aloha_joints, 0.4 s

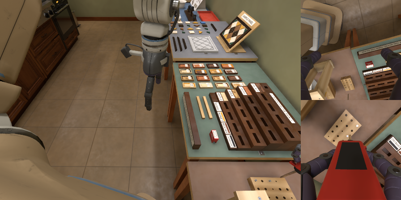R joints 106 27 -125 79 -65 20 71, 461 -298 270, -1 2 -100, 33 94 1, 34, tips 0 -27 145, 0 24 146. L joints 123 25 -102 107 -83 29 7, 361 194 423, 0 -1 -100, 96 28 -1, 100, tips 0 59 146, 0 -58 146. Torso joints 651. Base. Camera 85 40 739, 57 35 -74, 52 -86 0
[2.140, 0.442, -1.778, 1.875, -1.453, 0.500, 0.119, 0.80, 0.000, 0.059, 0.146, 0.000, -0.058, 0.146, 1.851, 0.478, -2.181, 1.374, -1.133, 0.346, 1.234, 0.27, 0.000, -0.027, 0.145, 0.000, 0.024, 0.146, 0.651, 0.000, 0.000, 0.000]

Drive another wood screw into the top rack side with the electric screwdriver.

[2.141, 0.443, -1.778, 1.876, -1.453, 0.501, 0.120, 0.79, 0.000, 0.059, 0.146, 0.000, -0.058, 0.146, 1.634, 0.401, -2.217, 1.080, -1.013, 0.335, 1.095, 0.15, 0.000, 0.012, 0.126, 0.000, -0.028, 0.111, 0.651, 0.000, 0.000, 0.000]
